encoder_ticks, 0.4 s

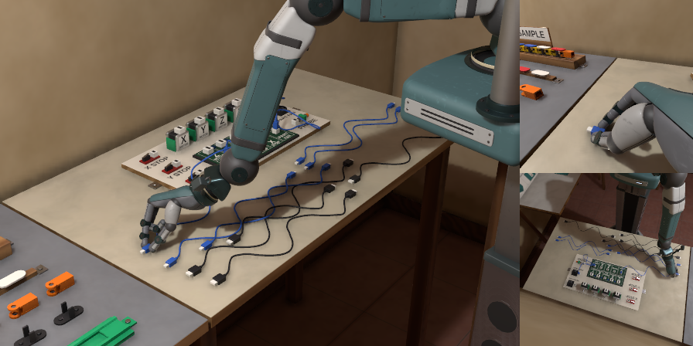R joints -52 80 83 -35 54, 442 541 13, -12 63 -77, 98 20 1, 1, tips 17 34 124, 16 56 126, 6 44 72. Torso joints 836. Base. Camera -654 1175 867, 67 -56 -49, -65 -76 -1
1461,2959,2989,1650,2659,1,17,34,124,16,56,126,6,44,72,836,0,0,2048

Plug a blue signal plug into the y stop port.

1460,2957,2990,1652,2659,0,17,46,121,18,45,122,6,44,68,836,0,0,2048
